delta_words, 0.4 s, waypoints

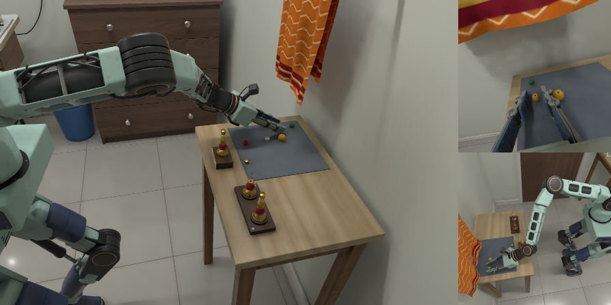R 182 625 878, 81 53 24, 30 -2 -95, 31. Base. Camera 653, 3 65 76, 100 -5 0

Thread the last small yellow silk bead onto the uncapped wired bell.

R down 1 close 18 B500500500
